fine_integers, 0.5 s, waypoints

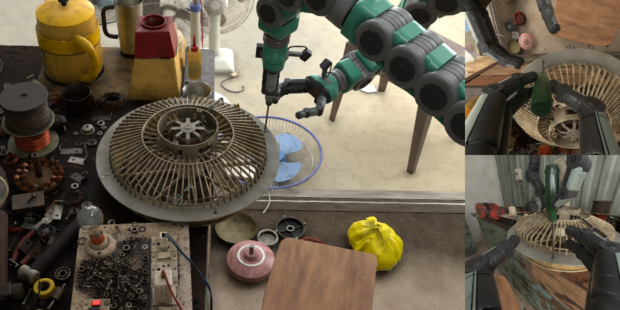R 738 -89 135, 50 87 1, 86 -50 4, 66, tips 0 -42 145, 12 40 146, -12 41 147. L 780 -53 189, 5 -4 -100, -27 96 -5, 11, tips 0 16 144, 12 -14 145, -12 -9 146. Camera 435 1195 1163, 24 -70 -67, -94 -35 3
73805,-8921,13550,-15669,-9517,-16189,6552,0,-4213,14527,1152,4032,14617,-1151,4064,14663,77993,-5279,18863,-4175,30659,-718,1112,0,1642,14426,1151,-1417,14546,-1152,-944,14606

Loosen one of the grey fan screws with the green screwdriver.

73794,-8916,13528,-15632,-9439,-16205,6595,0,-4238,14527,1152,4070,14619,-1152,4102,14665,78005,-5214,18828,-4191,30751,-718,0,0,-58,13726,1152,83,13946,-1151,356,14106
